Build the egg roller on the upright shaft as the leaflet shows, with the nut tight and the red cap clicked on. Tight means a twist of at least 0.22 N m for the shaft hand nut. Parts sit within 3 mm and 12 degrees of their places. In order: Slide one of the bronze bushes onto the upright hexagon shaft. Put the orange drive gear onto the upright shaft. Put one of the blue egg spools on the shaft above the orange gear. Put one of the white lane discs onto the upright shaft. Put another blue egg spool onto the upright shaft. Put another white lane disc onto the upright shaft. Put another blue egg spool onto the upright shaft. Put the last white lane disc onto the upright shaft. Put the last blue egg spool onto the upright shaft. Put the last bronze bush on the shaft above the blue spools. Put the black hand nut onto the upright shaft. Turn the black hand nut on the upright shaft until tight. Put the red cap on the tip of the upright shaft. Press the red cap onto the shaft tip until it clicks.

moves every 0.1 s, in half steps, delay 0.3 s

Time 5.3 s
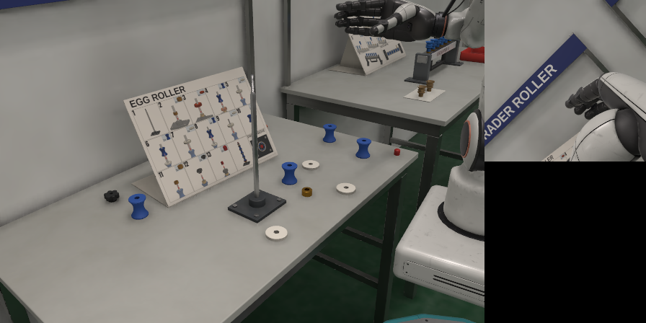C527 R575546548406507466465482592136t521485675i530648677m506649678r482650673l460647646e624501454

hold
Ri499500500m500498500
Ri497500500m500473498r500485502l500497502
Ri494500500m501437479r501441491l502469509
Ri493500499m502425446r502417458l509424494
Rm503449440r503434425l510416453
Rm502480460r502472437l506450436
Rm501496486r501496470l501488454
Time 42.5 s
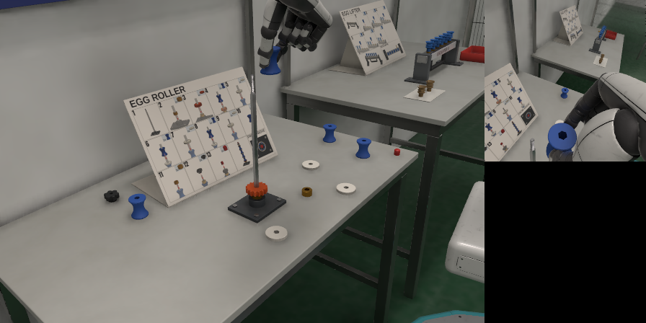C527 R517553485465590525559500581011t521543676i522587678m509564589r485561579l469560572e626504448

hold
R504496504
hold
R504498502
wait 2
R479498521500502500500
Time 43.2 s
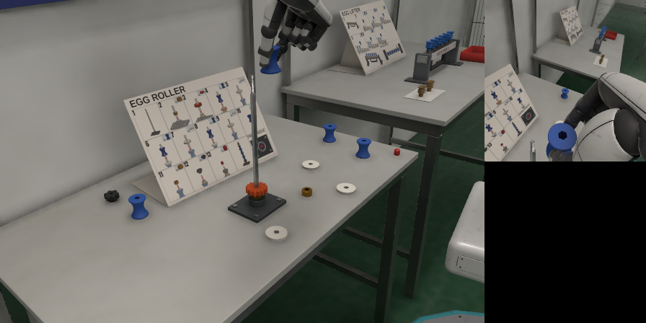C527 R517553485465590525559500581011t521543676i522587678m509564589r485561579l469560572e626504448

R457498539500504500500
R455504541500506500500
R466504532
R481506519500502502500
R493508510
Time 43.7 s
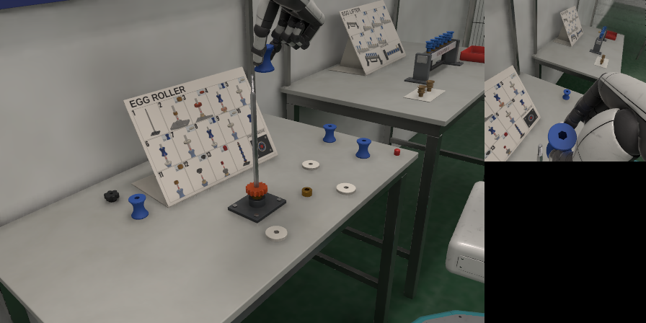C527 R512553489466590526560500580011t521543676i522587678m509564589r485561579l469560572e620506449

R500514502
R502520500
R504526500
R504530500
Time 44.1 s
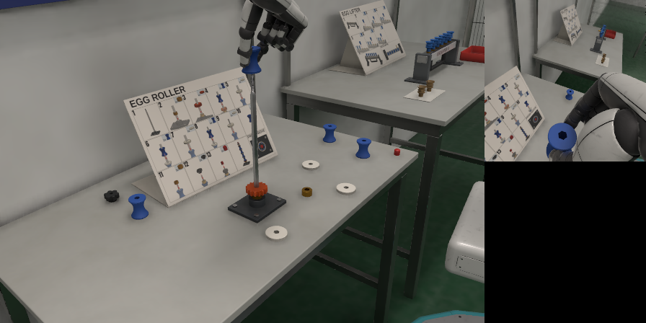C527 R506555494467591526562500579011t521543676i522587678m509564589r485561579l469560572e614508450

R504532500
R504534500
R504534500
R502536502
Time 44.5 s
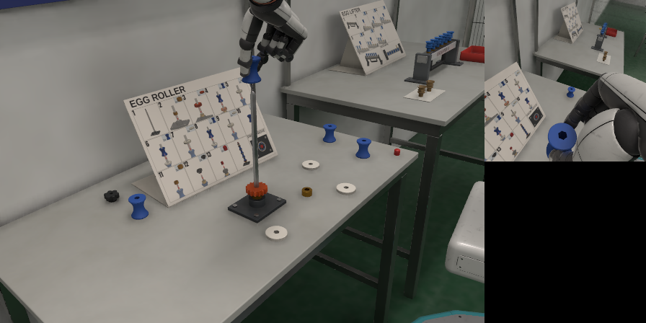C527 R506561494466590527562500579011t521543676i522587678m509564589r485561579l469560572e614508450

R502548500
R502562498t504517495
R502578498
R502594500
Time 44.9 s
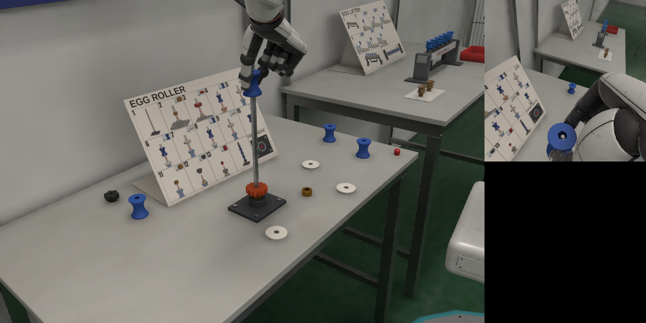C527 R506569494466590527562500579011t521544676i522587678m509564589r485561579l469560572e614508450

R500600500
R500602500
R500598500
R500598500
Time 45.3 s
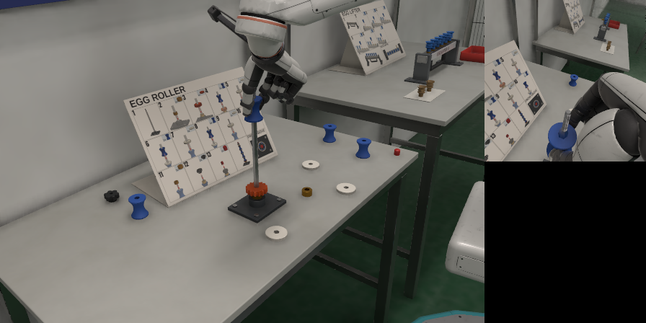C527 R506586494466590527562500579010t522544676i522588678m509564589r485561579l469560572e612509450

R500594500
R500582500
R500564500
R500546500
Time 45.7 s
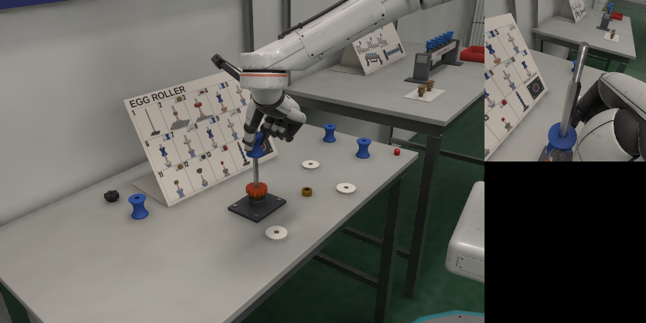C527 R506609494466590527562499578010t521544676i522588678m509564589r485561579l469560572e606513450

R500520500
R500504500
hold
hold
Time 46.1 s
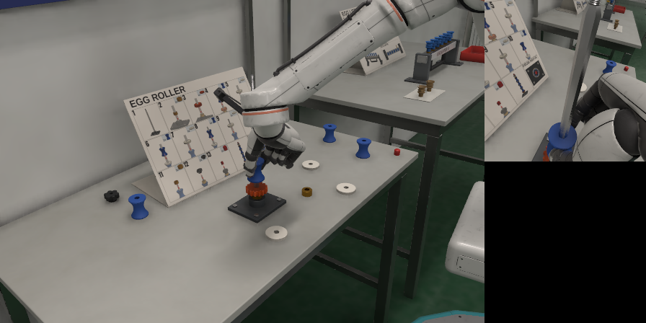C527 R506624494466590527562500578010t521544676i522588678m509564589r485561579l469560572e600516450

R500506500
R500518500
R500518500
R500508500
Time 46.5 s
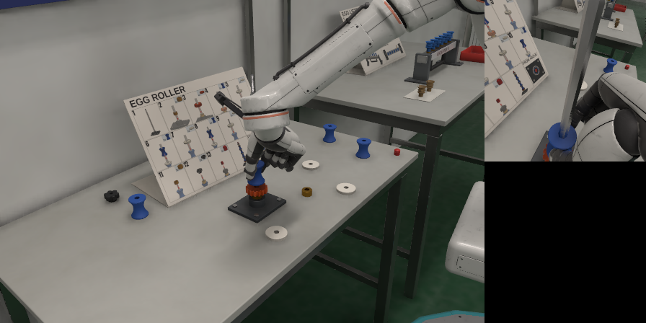C527 R506626494466590527562500578010t522544676i522588678m509564589r485561579l469560572e599516450

hold
hold
Rt502514497i502486496
Rt501499502i500504502m500500502r500500501
Rt500478504i498533503m500499507r500498503l501499502
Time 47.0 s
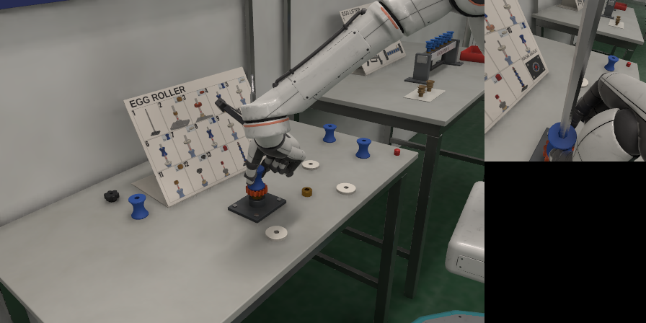C527 R506629494466590527562500579010t522544676i522588678m509564589r485561579l469560572e598517450

Rt498457502i497549500m500496508r500497509
Rt500450498i499546496m500499506r500498511l502496507
Ri502527495m500501509r500499509l501498506
Rt501484497m500501508r500499506l500499504
Rt500492498i501504499r500500503l500499502
R502498500r500500501l500500502
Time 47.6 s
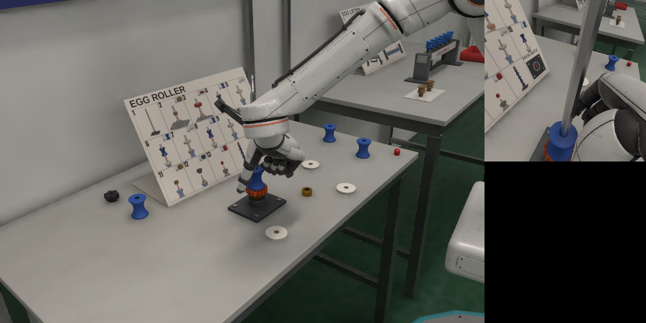C527 R506629494466590527562500579062t521512680i519630680m509561597r486558586l469558574e598518450

Rl500500502
Rl501500503
R506498496500498500500t500508501i500497501l501499503
R517500485500492500500t500513502i500492502
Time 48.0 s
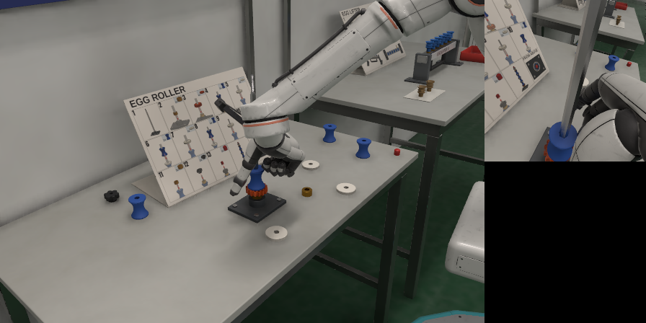C527 R506629494466590527562500579099t522485675i521648676m509562605r486557594l469556581e598518450

R532502470500484502500t500515501i500488502l500500501
R541508457500476504500t500512500i500486501
R542516449500470502500t500510500i500489500
R536524442500466502500t499511499i500491499
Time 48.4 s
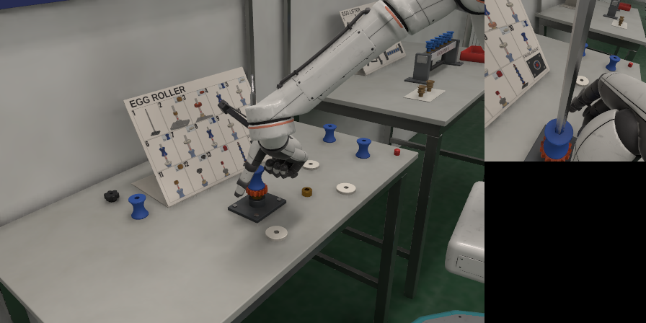C527 R507630493466590526560500580089t522493677i521644677m509562605r486557594l470555584e599516449

R526528442500466502500t500512500i500491500
R522530441498466502500t500511500i500489500
R518530443498468502500t500509497i500488499
R518528449498470502500t500509490i500489494
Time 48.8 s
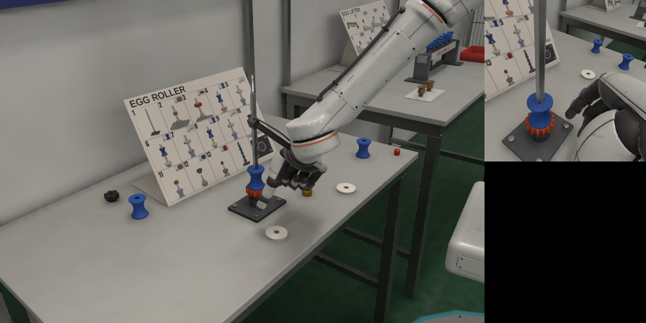C527 R516634479458589516537501593062t521511677i521626678m509562605r486557594l469555585e610510446

R513524457498474502500t501505494i500495496
R508520466498480502500t500503504i500496502m500500498r500500499l501500499
R506516476498488502500t501502504i501493498m499500500r500500501l501500500
R505508490t502510490i502490484m500500501
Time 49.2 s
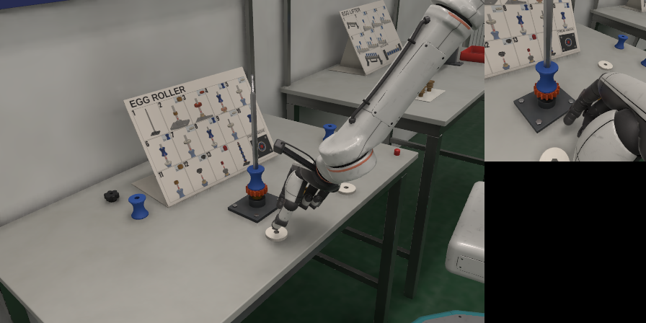C527 R519641467454589506515501599040t522524670i522610674m509562605r486557594l469555585e614508444

R502500498498498500500t501504488i500501489
Rt497495496i499506498
Rt497493501
R500502502500502500500i499501502
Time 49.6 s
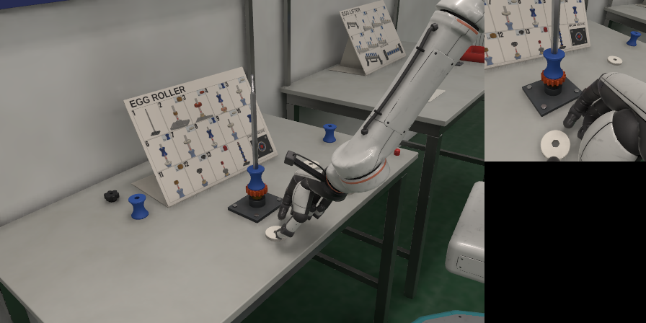C527 R520644462453588501507502600028t524532667i523600664m509562605r486557594l470555584e615508442

R494514506500508500500
R487524507500514500500
R485526507500518500500
R488520503500516500500
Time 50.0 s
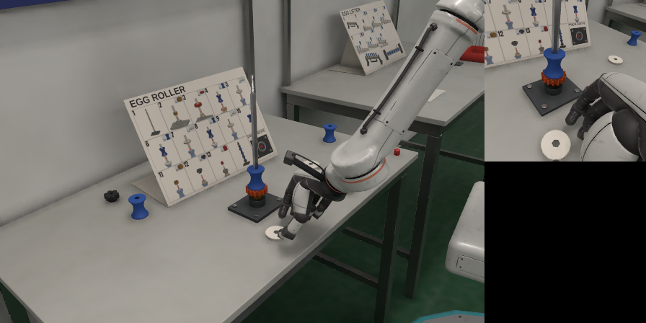C527 R520645462453588501508503600038t521525666i521607667m509562606r486557594l470555585e615508442

R492512501500508500500
R496506502r500500499
hold
Ri500501501
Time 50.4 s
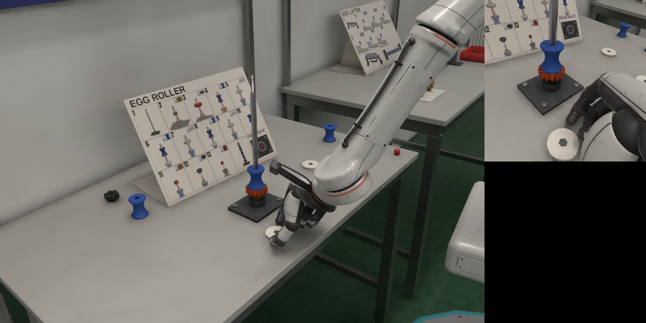C527 R517650464454588507519503598038t521525665i521607667m509562606r486557594l470555585e606513440

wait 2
Rt501503495i501497495
R498502500t502505491i502495491
R498502502t502505491i502495491
R500502502t501504495i501496496
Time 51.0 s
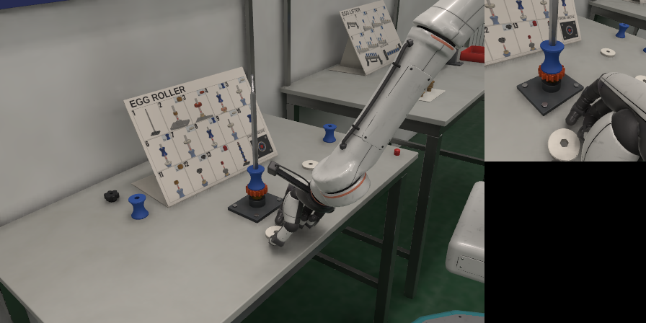C527 R516650464454588508520502598037t521526665i521607666m509562606r486557594l470555585e605513440

R502506500t500503498i500496499
R502504500t500502499i500495500
Rt501502500i501495500
Rt500500502i500498499m500500499
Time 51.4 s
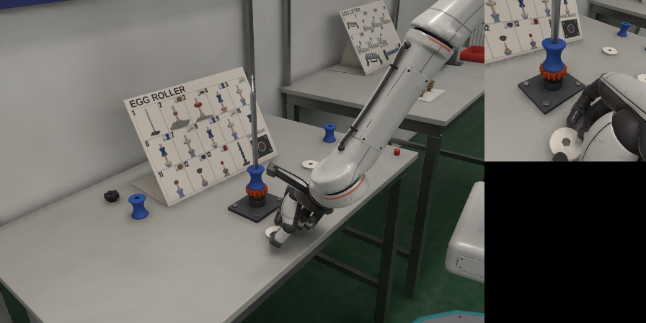C527 R516651464454588507519502598027t523533655i524600657m509562606r486557594l470555585e604514440

R502500500t500505501i501496498m500500496r500500497l500501497
Rt500509499i501493497m500499495r500500496l501500496
Rt500509498i501492497m500500495r500500496l501501496
Rt500509496m500500495r500500496l501501496
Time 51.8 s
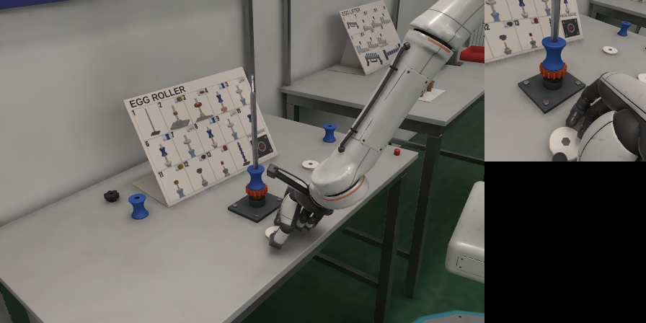C527 R516651464454588507519502598026t523532656i524597657m509562605r486557594l470555585e604514440

Rm500500496r500500496
R502496502m500500496r500501496l500501497
R502488502m500500496r500501496l500501497
R502478504m500500496r500501496l500501497
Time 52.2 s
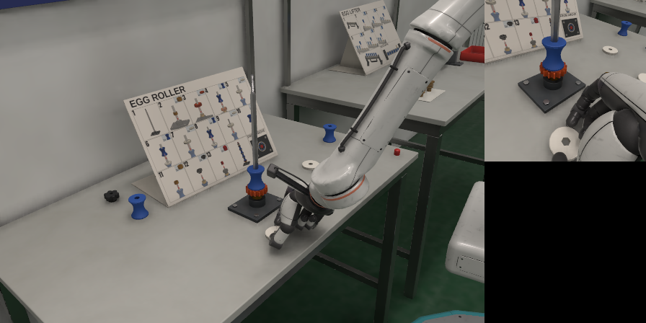C527 R516652464454588507519503598026t523532656i524597656m509562598r486557588l470557579e604514440

R501468508m500500496r500501496l500501497
R503452514
R505438520500498500500m500502498r499502498l500501498
R504420528500496500500
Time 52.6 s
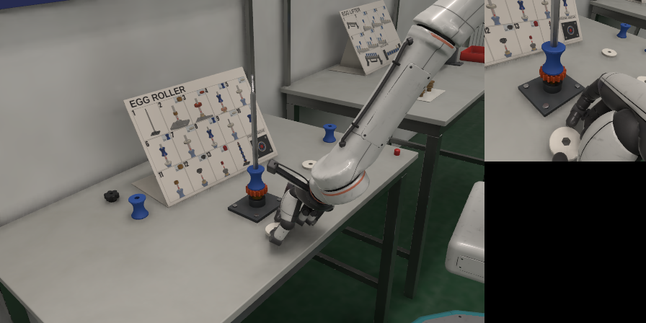C527 R516648464454588507519502598026t523532656i524597656m509562593r486558583l470558575e606513440

R504406534
R505398538500498500500m500501499r500502499
R506400536500496500500
R508400537502496500500
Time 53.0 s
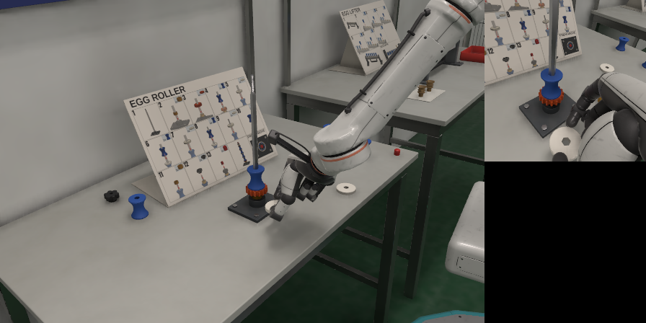C527 R516634469453588506517503598027t523532656i524597656m509564590r486560580l469559572e616508444

R508400537502496500500
R508400535500496500500
R510400535500496500500
R510402535502496502500
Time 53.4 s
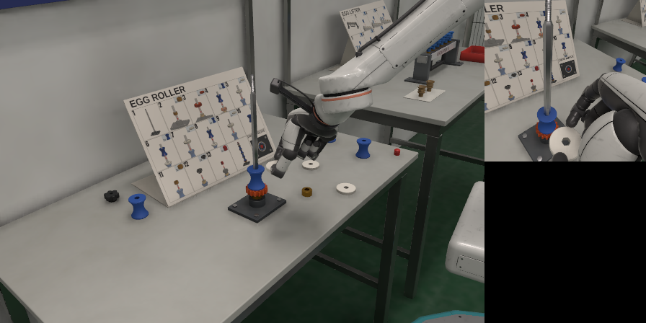C527 R517612477454588504514503599027t523532656i524597656m509564589r486561580l469559572e632502448

R510400537502496502500
R508402537500496500500
R506402536500496500500
R504408534500496500500
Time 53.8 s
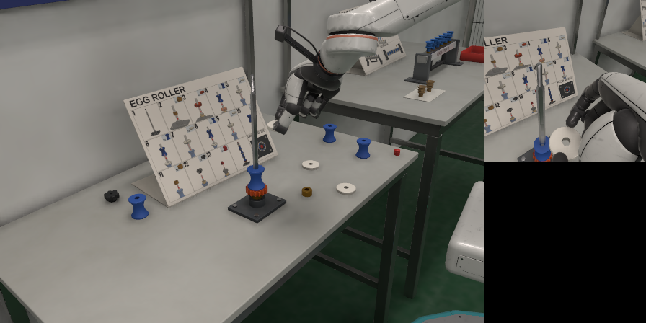C527 R519592484453588503511503599027t523532656i524597656m509564589r486562580l469559572e646501450

R500420530502496500500
R496438524502496500500
R497456516
R499476510
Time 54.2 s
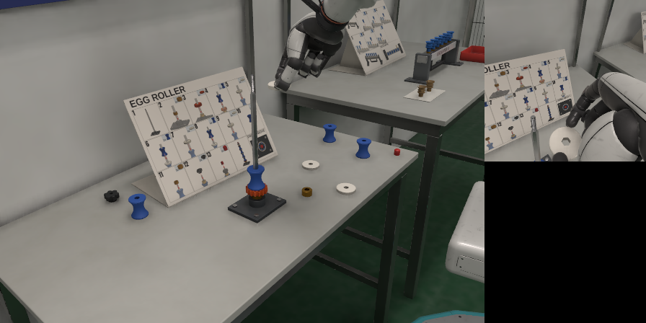C527 R520569492453588500507503600027t523532656i524597656m509564589r486562580l469559572e654501450

R500492504
hold
hold
hold
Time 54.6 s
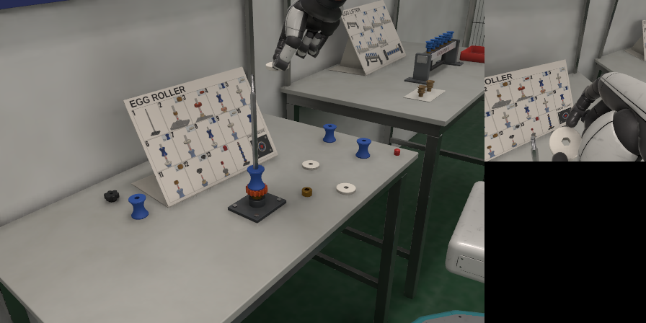C527 R519561495453588500505503600027t523532656i524597656m509564589r486562580l469559572e654501450

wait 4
R470500502500502500500
R440500502500504500500
R436506502500504500500
R452506503500504500500
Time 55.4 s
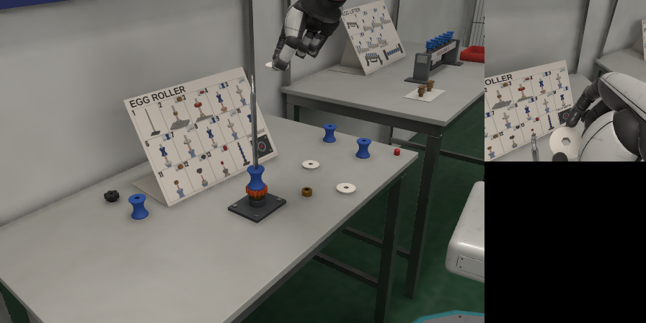C527 R519561495453588500505503600027t523532656i524597656m509564589r486562580l469559572e654501450

R476506502
R490508501
R498512502
R502518502
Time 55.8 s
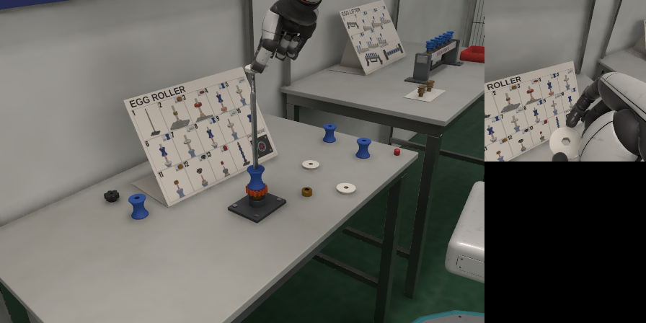C527 R507562495454589502508502600027t523532656i524597656m509564589r486562580l469559572e640501451

R504524500500500502500
R502528500
R502530500
R502530500
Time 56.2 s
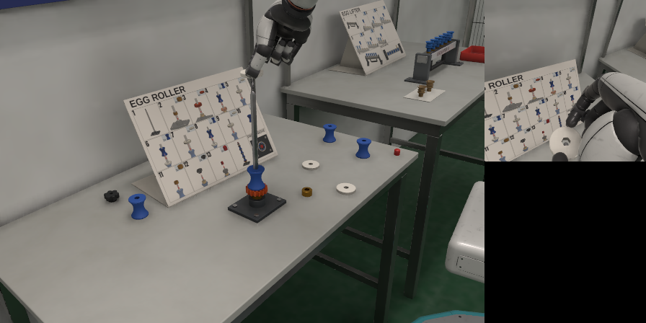C527 R504566495454589502509503600027t523532656i524597656m509564589r486562580l469559572e638501451

R504530500t501510496i501492498
R502532500
R502544502
R502556502
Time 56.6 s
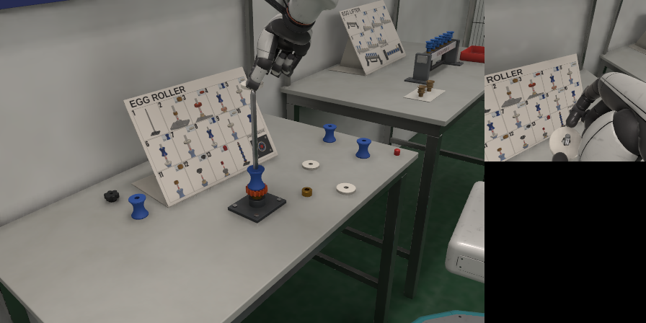C527 R504572495453588502509503600027t523532656i524597656m509564589r486562580l469559572e638501451

R502574502
R502584502
R502590502
R502590502
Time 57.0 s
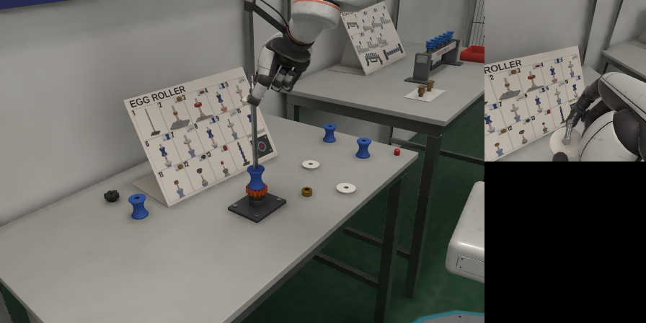C527 R505582495453588502509503600027t523532655i524597657m509564589r486562580l469559572e636502452

R502590502
R502586502
R502576502
R502562500
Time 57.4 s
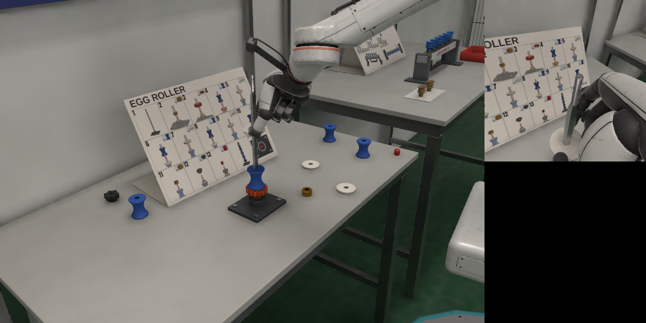C527 R505602495453588502509503600027t523532655i524597657m509564589r486562580l469559572e629503452

R502544500
R502532502t501509498i501493498
R502518502t501506499i501496499
R502508502t501505499i501497499
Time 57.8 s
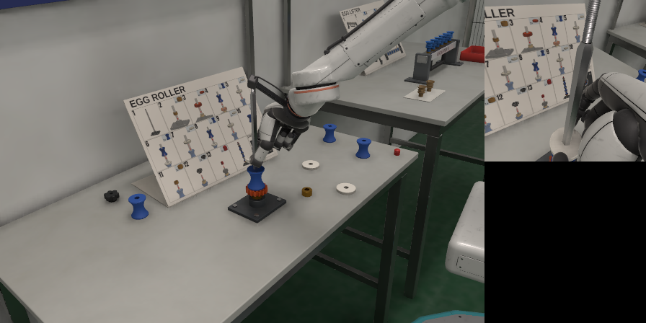C527 R505619495453588502509503600027t523532655i524597657m509564589r486562580l469559572e621505453

R502504500
Rt501507498i500496498
Rt501508498i500495498
Rt501509498i501494498
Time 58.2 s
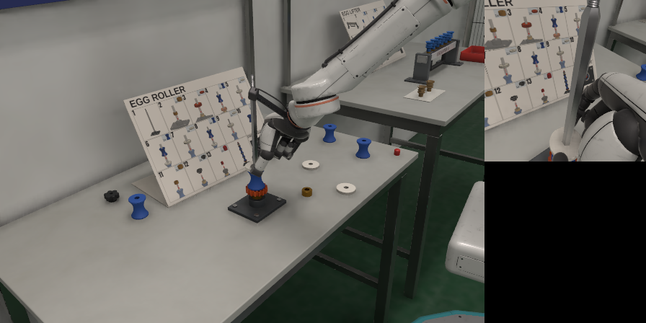C527 R505624495453588502509502600027t523532655i524597657m509564589r486562580l469559572e619506453

Ri501493499
Rt501506503i500497505m500499501
Rt502493516i497516519m500498505r500499502l500500501
Rt500471521i496539521m500498510l501498503
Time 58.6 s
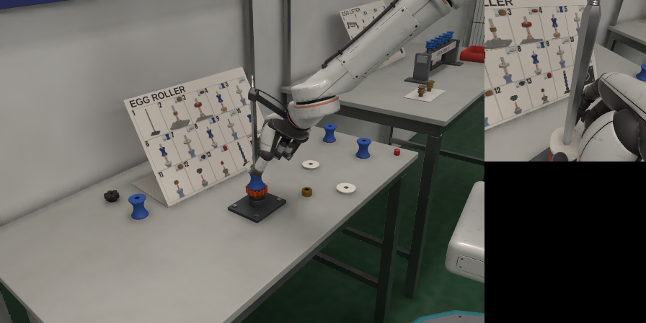C527 R505624495453588502509502600027t523532655i524597656m509564589r486562580l469559572e618507453

Rt497458515i499542512m500498511r500498507l501497508
Rt499465503i501530499m500499510r500497511l501498509
Rt498483498m500500506l501499507
Rt499492498i500505499r500498505l501499504
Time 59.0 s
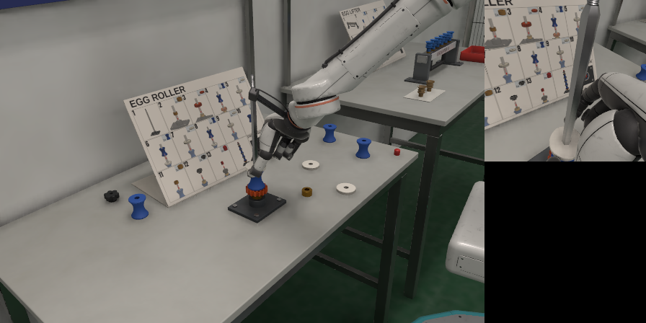C527 R505624495453588502509503600048t525521672i521619677m509562595r486561581l469558574e618507453

Rr500500503l500500502
Rl500500501
R506498502t500507502i500498501r500500501l500500501
R528496504500504500500t500512501i500494501
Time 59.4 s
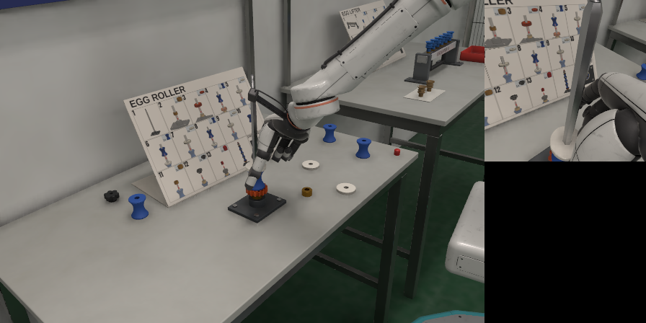C527 R505624495453588502509503600097t522487676i521648676m509561605r486557592l470556583e618507453

R554494508500510500500t500511501i500489501
R577494521500516500500t500510500i500488501
R588498536500522498500t500511500i500488500
R591498546500526498500t500511500i500489500
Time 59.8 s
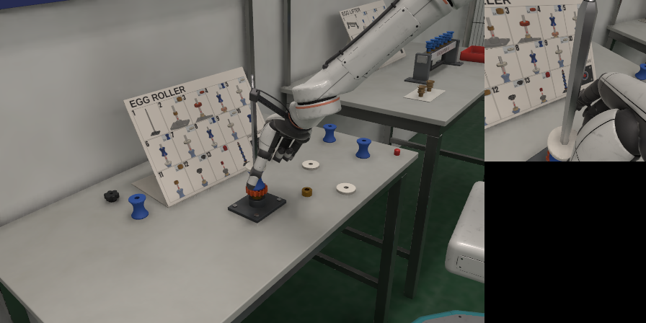C527 R507624496453588503510502599090t522492677i521644678m509561605r486557594l470555585e620506453

R587498552500526498500t500511500i500490500
R584498560500528496500t500511500i500489500
R580498564500528496500t500510500i500489500
R578500565500528496500t500509500i500489500
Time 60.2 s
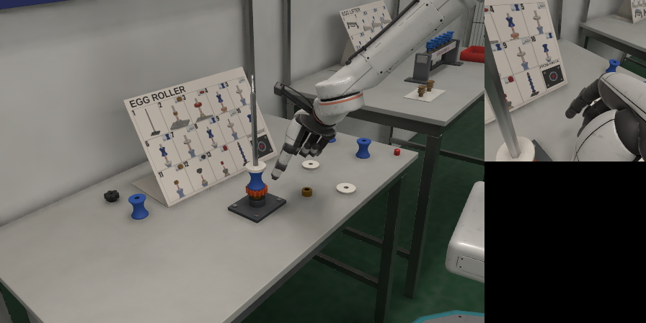C527 R525623503454588510525502597067t522506677i522627678m509561605r486557594l470555585e629503453

R578504565500530496500t500509500i500495500
R578506565500530496500t500508500i500495500
R578506563502530496500t500502500i500496500
R580506564502532498500t500499500i500498500
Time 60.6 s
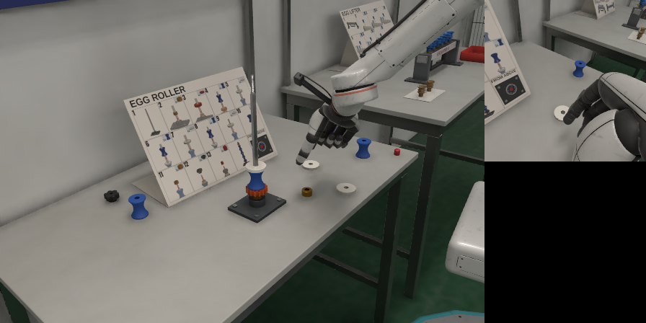C527 R543623517458589518544502590047t522519677i522613678m509561605r486557594l470555585e636502454

R580506564502532498500t500504499i500494499m500500499r500500499l501500499
R580508562500532496500t500502500i500499500m500500501l501500500
R580510562500532496500
R580512562500532496500
